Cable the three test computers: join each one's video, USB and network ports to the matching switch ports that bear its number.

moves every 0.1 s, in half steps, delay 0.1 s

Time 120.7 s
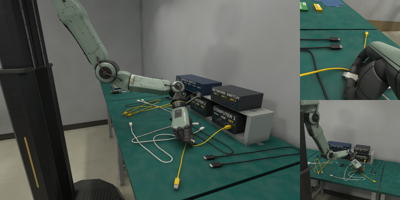C517 R548602417535593487464500407002t521543629i524573631m508554576r487552567e452527454

Rt501489501i499509499m500497510r500498507
Rt501488500i499510500m500499510r500499507
Ri499509500m499500507r500499507
Rt500497499i499506500
Rr500500503
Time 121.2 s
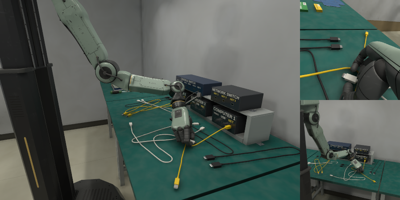C517 R548602417535593487464500407018t522530629i523582630m508552589r487548578e452527454

Ri499503501
hold
hold
hold
Ri499502501
Ri499502502
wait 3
R496500501503502503500t500502500i500498500
R494498500508504507500t500505500i501495500
R494498500509504510500i501495500
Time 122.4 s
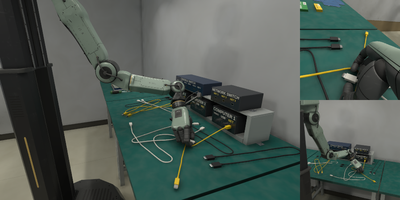C517 R548602417534593487464501407018t522530628i523583631m507552589r487548580e453526454

R495500502507504509500
R497502501i500498500
R500506500502502501500t500501500
R500508500t500497500i500498499
R499508502t500501499i500495499m501500498r500500498
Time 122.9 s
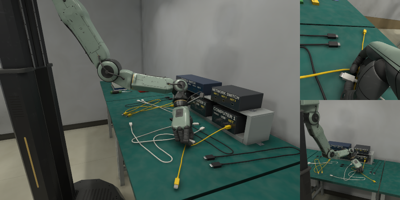C517 R546602417528596491461503408011t522535628i524577630m507552589r487548580e455525453

R499508502t500499500i499500500m501500500r500500499
Rt500504499i500497499m500500499r500500499
Rt500501501i500501501m500500501r500500501
Ri500501502
Ri499502502m500500501
